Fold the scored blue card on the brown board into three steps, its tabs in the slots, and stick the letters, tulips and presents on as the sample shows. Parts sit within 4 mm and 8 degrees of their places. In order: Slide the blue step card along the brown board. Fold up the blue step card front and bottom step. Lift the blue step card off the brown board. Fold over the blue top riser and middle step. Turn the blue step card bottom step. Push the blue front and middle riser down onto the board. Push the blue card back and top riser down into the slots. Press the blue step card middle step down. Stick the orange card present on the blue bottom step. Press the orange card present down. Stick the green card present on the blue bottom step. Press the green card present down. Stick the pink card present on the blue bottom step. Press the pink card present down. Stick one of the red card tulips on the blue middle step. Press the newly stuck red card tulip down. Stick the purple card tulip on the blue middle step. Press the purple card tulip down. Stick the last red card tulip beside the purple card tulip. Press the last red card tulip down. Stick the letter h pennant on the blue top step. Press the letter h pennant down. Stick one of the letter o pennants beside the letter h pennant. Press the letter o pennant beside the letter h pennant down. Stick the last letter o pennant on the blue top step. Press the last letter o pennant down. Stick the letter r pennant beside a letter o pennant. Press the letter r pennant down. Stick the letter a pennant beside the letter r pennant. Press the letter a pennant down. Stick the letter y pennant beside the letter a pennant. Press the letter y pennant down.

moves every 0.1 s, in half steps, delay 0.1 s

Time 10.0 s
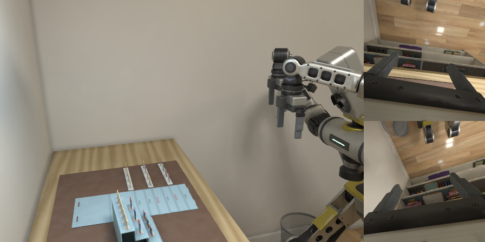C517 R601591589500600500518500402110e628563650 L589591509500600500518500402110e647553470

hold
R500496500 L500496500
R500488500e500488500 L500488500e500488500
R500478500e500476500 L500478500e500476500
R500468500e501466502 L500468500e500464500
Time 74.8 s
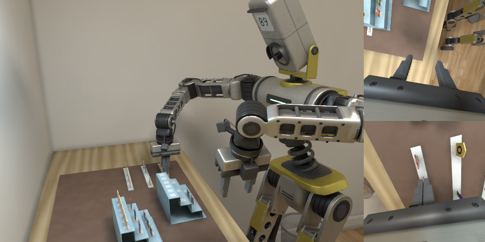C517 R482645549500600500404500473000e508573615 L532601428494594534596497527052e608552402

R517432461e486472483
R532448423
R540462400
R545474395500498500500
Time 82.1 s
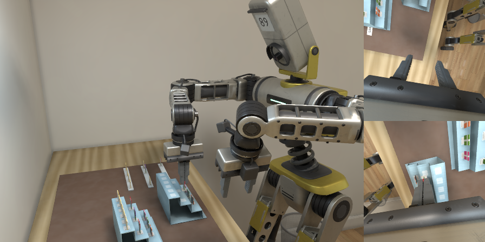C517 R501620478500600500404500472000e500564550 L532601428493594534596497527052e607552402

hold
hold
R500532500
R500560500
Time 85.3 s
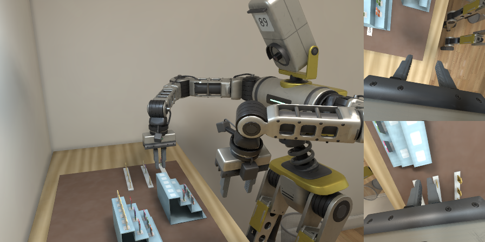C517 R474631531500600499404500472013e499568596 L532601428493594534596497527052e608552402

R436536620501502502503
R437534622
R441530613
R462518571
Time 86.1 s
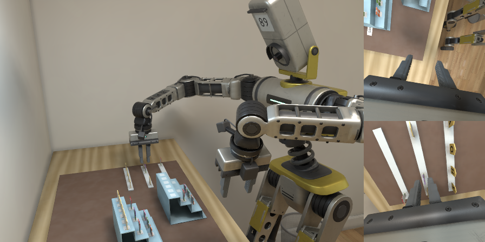C517 R461638557500600500404500473016e506571612 L532601428493594534596497527052e608552402

R500520500
R501536502
R501532502
R500518500
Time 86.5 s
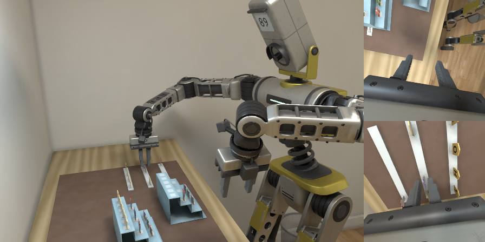C517 R461643557500600500404500473016e506573612 L532601428493594534596497527052e607552402

hold
R500502500500500500484
hold
hold
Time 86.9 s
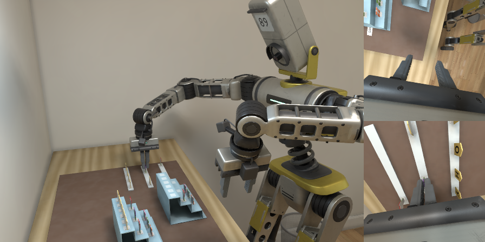C517 R461644557500600500404500473000e506573611 L532601428493594534596497527052e607552402

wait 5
R498500501
hold
R500500500
hold
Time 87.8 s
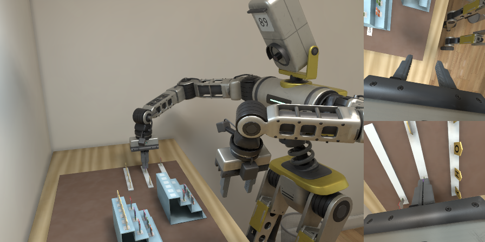C517 R461644557500600500404500473000e506573611 L532601428493594534596497527052e607552402

hold
R500468500
R503434496e501470506
R517416468
R534420438
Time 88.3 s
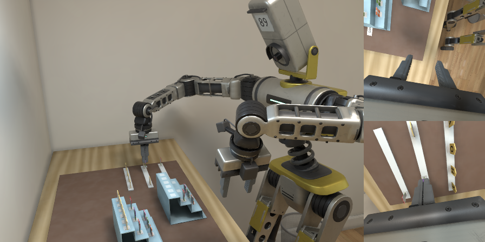C517 R462633555500600500404500473000e506569612 L532601428493594534596497527052e607552402

R546434413
R551452403
R556470398500498500500
R555482396
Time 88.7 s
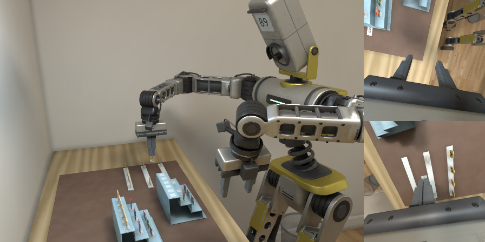C517 R473622535499600500404499473000e501565601 L532601428494594534596497527052e607552402

R555488394
R557490393499498498500e479488418
R558490395
R556492396
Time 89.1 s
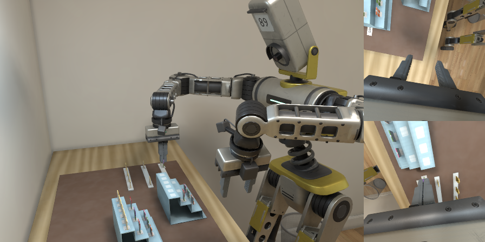C517 R486619512500600500404500471000e497563583 L532601428494594534596497527052e607552402

R555502394
R552512400500498500500
R532510439
hold
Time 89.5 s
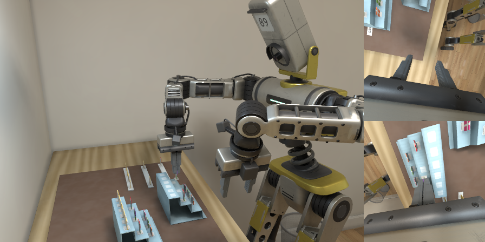C517 R496620492500600501404500471000e497564565 L532601428493594534596497527052e607552402

R498500501
hold
R500506500
R499532503
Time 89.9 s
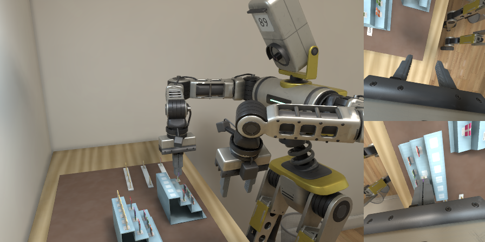C517 R496621493500600500404500471000e497564565 L532601428493594534596497527052e607552402

R498556505
R499548503
R500524500
hold
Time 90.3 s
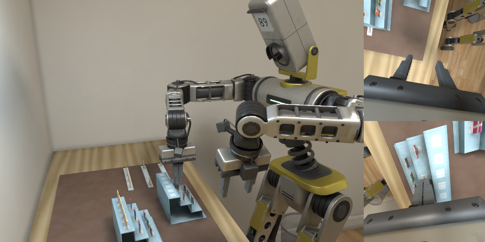C517 R496630493500600500404500471000e497569565 L532601428493594534596497527052e607552402

R500502500500502500510
R500500500500502500508
R500498500
R500482500
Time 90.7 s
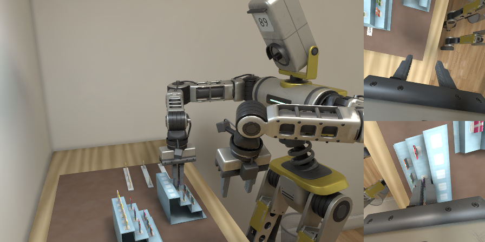C517 R496629493500600500404500471006e497569565 L532601428493594534596497527052e607552402

R501468502
R506474503
R514494504
R510510501
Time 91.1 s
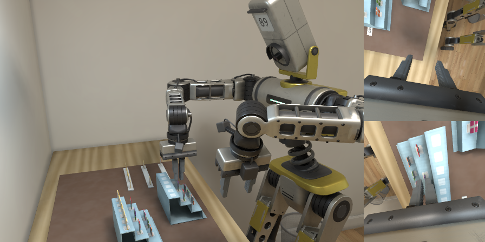C517 R498626494500600500404500471006e496567566 L532601428493594534596497527052e607552402

R504518500
R502514499
hold
hold
R501490502
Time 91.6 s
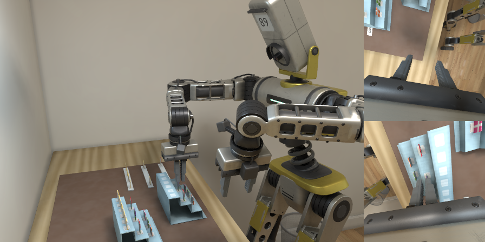C517 R498627494499600500404499472006e496567566 L532601428493594534596497527052e607552402

R499474510
R485478552
R473496600500500500503
R465514627
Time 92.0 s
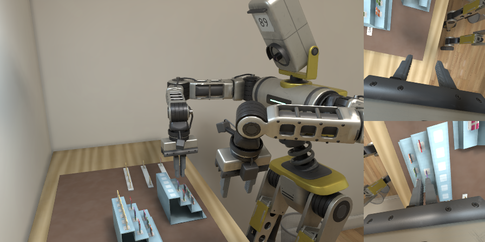C517 R496623501500600500404500472007e496566577 L532601428493594534596497527052e608552402

R465524627
R468530623500502500500e526506613
R467532621500502500504e536502610
R468532623
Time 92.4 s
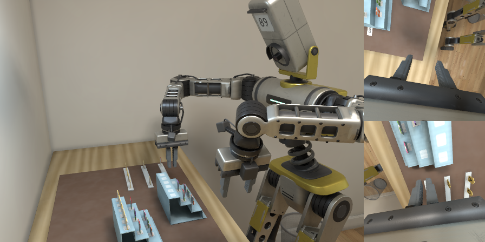C517 R488629528499600499404499472013e501568602 L532601428493594534596497527052e608552402

R468532623
R468532623
R468528623502502499503
R466520624
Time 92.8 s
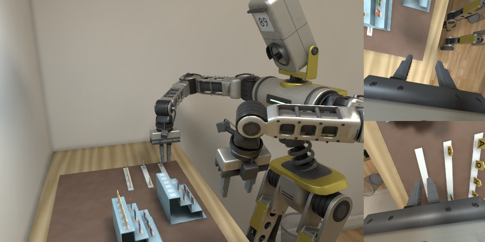C517 R481636555500600499404500472016e513569622 L532601428493594534596497527052e608552402

R467512617
R479506573
R494502526
hold
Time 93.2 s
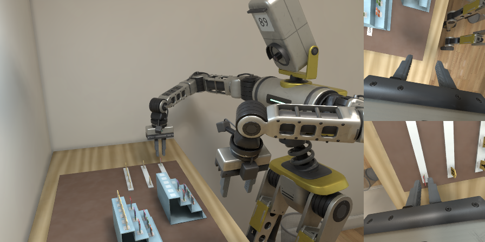C517 R476638575500600500404500473016e520569630 L532601428493594534596497527052e608552402

hold
hold
hold
R499500498
R498500497
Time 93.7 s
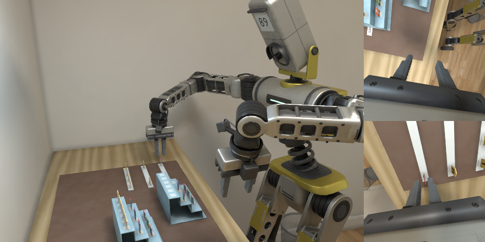C517 R476638574500600500404500473016e520569629 L532601428493594534596497527052e607552402

hold
hold
hold
R501520502
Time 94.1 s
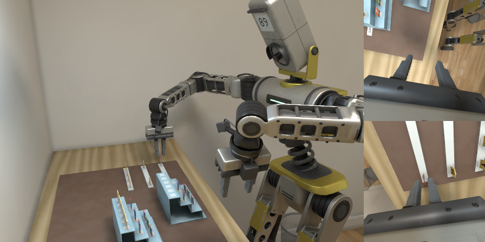C517 R475638574500600500404500473016e520569629 L532601428493594534596497527052e607552402

R502538503
R500534504
R499518503
R500506500
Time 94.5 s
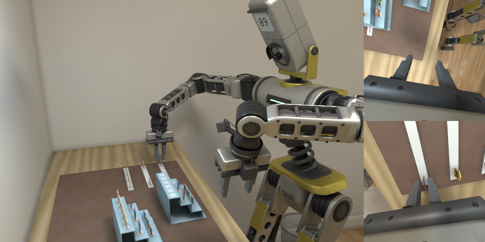C517 R476644575500600500404500473016e520571629 L532601428493594534596497527052e607552402

R502502499498500501484
hold
R500500500
hold
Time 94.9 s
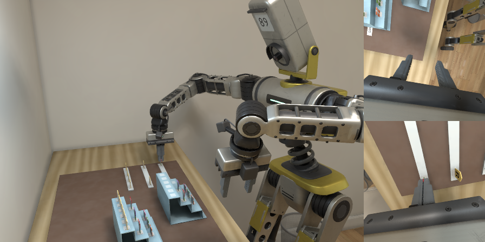C517 R476644574500600499404500473000e520571629 L532601428493594534596497527052e607552402

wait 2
R498466501
R501438493
R514446447e478486480
R523472398
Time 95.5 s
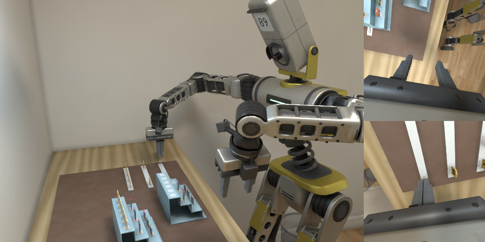C517 R477635570500600499404499473000e519569628 L532601428493594534596497527052e607552402

R527476375502498499500
R530470376
R529462379
R529460379e447484408
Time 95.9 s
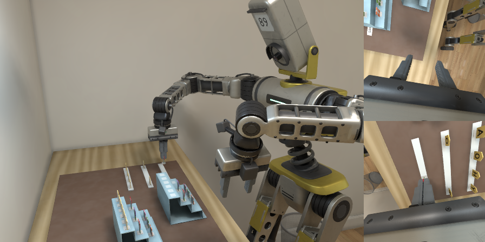C517 R482630547500600500404500472000e506568612 L532601428493594534596497527052e607552402

R528460377500498500500e454480400
R528464377e461484396
R528472377e469490391
R526480382e479490393
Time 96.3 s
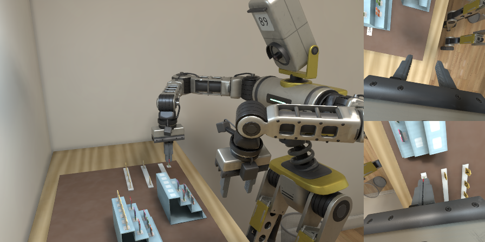C517 R489621517500600500404500472000e497565589 L532601428494594534596497527052e607552402

R518492426e491492434
R506498474
hold
hold
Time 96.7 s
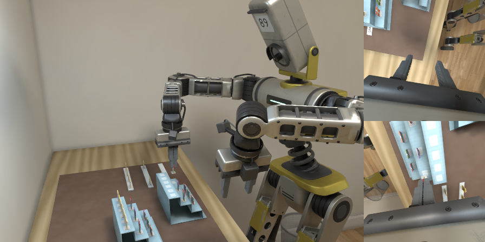C517 R492620508500600500404500472000e496563579 L532601428493594534596497527052e607552402

R500500500498498501500
hold
R500518500
R500548500
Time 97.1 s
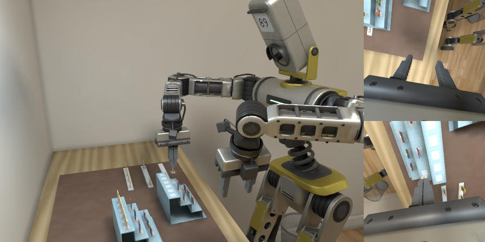C517 R491621508499600499404499471000e496564580 L532601428493594534596497527052e607552402

R500556500
R500536500
R500514500
R500504500
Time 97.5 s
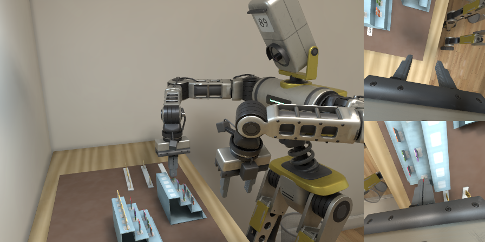C517 R492629507500600500404499471000e496568580 L532601428493594534596497527052e607552402

R500502500500500500510
R500500500500500500508
hold
hold
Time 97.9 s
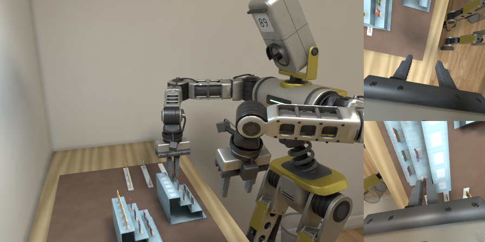C517 R492630507500600500404499471006e496568580 L532601428493594534596497527052e607552402

R500490500
R500472500
R503470501
R511484503
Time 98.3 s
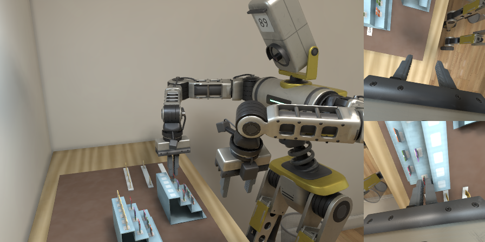C517 R492626508499600499404499471006e496566580 L532601428493594534596497527052e607552402

R512504505
R508516502
R503518501
hold
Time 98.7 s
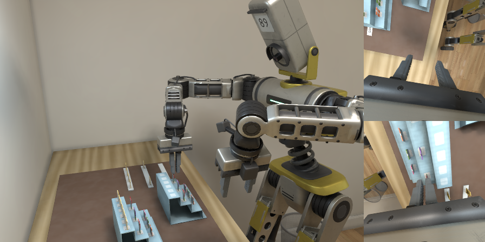C517 R493627508499600499404499471006e496567580 L532601428493594534596497527052e607552402

hold
hold
R500488500
R494472506
R459478534
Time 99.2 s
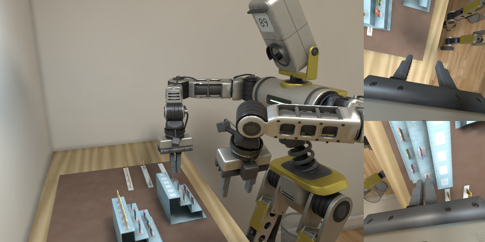C517 R493625508499600500404499471006e496566581 L532601428494594534596497527052e607552402

R424502565500502500503
R408522581
R406532582500502500503
R408536581
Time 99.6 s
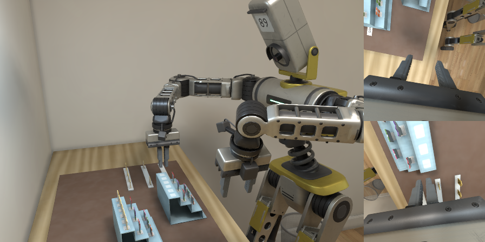C517 R475627524500600499404499472012e498568592 L532601428493594534596497527052e607552402

R409538580
R408538578e506510519
R408536581500502500504e503508510
R406528582
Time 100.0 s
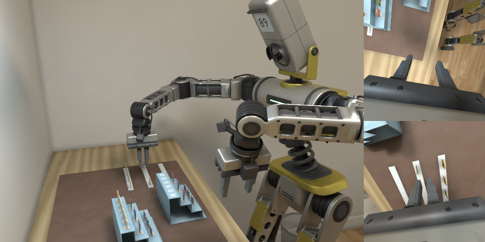C517 R458634539500600499404500472016e500570597 L532601428493594534596497527052e607552402

R412518576
R446508546
R483502514501500502500
hold
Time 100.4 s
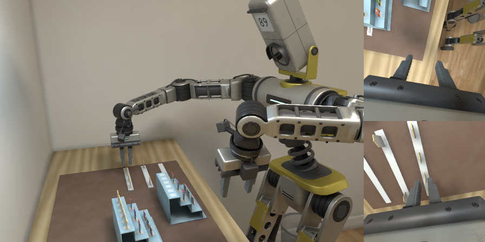C517 R443638552500600499404500473016e499572596 L532601428493594534596497527052e608552402

R501498497
hold
hold
R498522501
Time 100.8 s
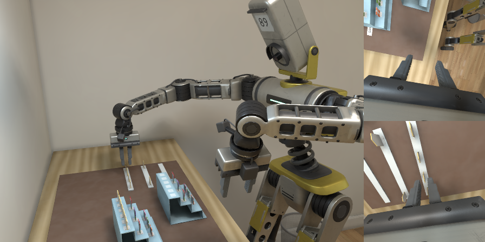C517 R443638552500600500404499473016e499572596 L532601428493594534596497527052e607552402

R499540503
R499538503
R498520501
hold
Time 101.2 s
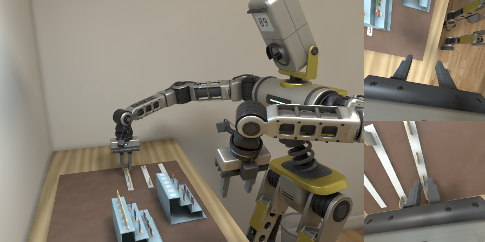C517 R443644552500600500404500473016e499575595 L532601428493594534596497527052e607552402

R500502500500500500484
hold
hold
hold
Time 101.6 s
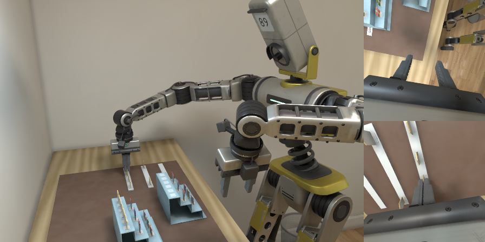C517 R443645552500600500404500473000e499575595 L532601428493594534596497527052e607552402

hold
hold
R500466500
R505436493
R526428460
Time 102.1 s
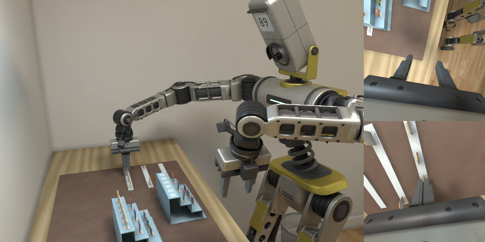C517 R443638552500600500404499473000e499572596 L532601428494594534596497527052e607552402

R550442422
R561454400
R565464395500498500500
R567472394
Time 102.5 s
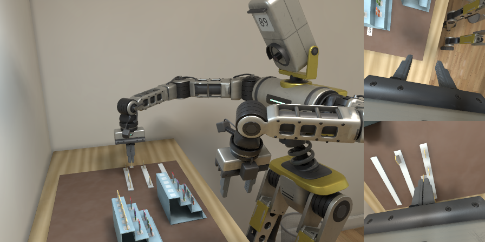C517 R453628535499600500404499473000e498568591 L532601428494594534596497527052e607552402

R567476394e490484441 Le500498500
R566480392e491486434
R566480392e494490428
R566480392499498498500e497488417
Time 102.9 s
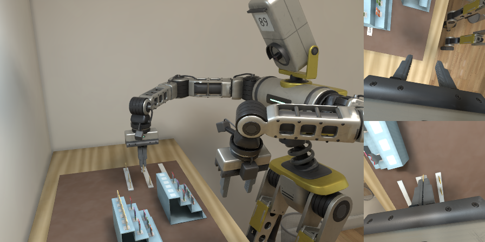C517 R468623512499600500404499473000e496565577 L532601428493594534596497527052e607552402

R564478393
R565480395
R567482394500498500500
R568486391
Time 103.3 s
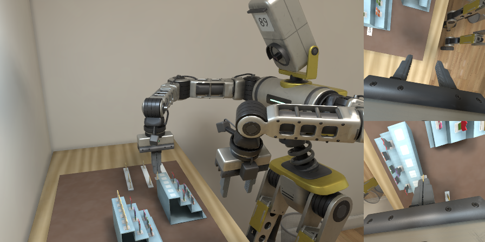C517 R482619490500600500404500472000e498563558 L532601428494594534596497527052e607552402

R563492399
R539498437
R513500479
hold
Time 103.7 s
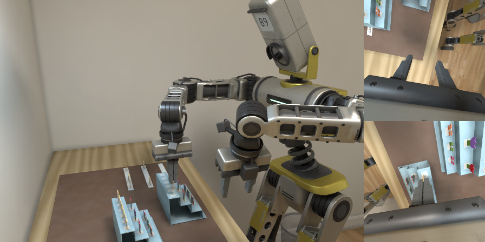C517 R493617472500600500404500471000e503563544 L532601428493594534596497527052e607552402

hold
hold
hold
R499500503
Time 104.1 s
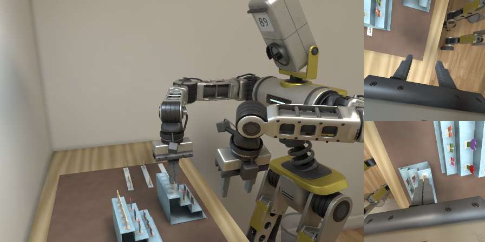C517 R493617473500600500404500471000e502563544 L532601428493594534596497527052e608552402

hold
hold
hold
R498516501
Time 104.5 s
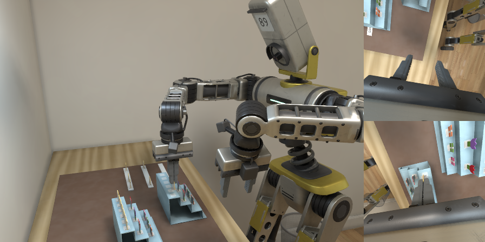C517 R493617473500600500404500471000e502563545 L532601428493594534596497527052e608552402

R497532504
R499530503
R500516500
R500506500
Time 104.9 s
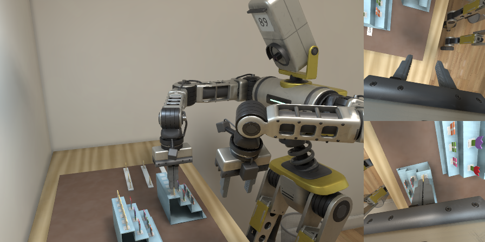C517 R493622473500600500404500471000e502565545 L532601428493594534596497527052e608552402

R500502500500500500510
R500500500500500500508
R500496500
R500482500
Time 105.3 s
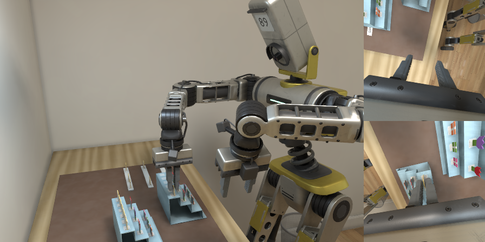C517 R493622473500600500404500471006e502565545 L532601428493594534596497527052e608552402

R500468500
R507476501
R513494502
R510510501
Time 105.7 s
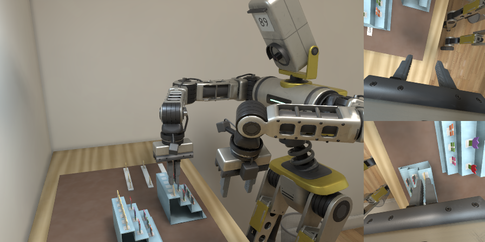C517 R494618474500600500404500471006e502563546 L532601428493594534596497527052e608552402

R504518500
R502514499
hold
hold
R501488502
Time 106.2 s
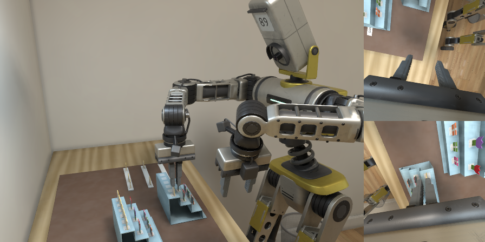C517 R494620474500600500404500471006e502564546 L532601428493594534596497527052e607552402

R498474508
R478480547
R457500592500500500504
R448518616500502500500
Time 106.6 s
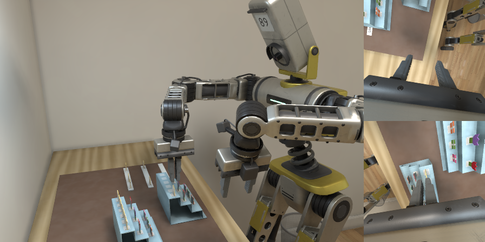C517 R491617480500600500404500471006e499562555 L532601428493594534596497527052e608552402

R448528616500502500504
R450532612
R448532613
R450538612502502499500
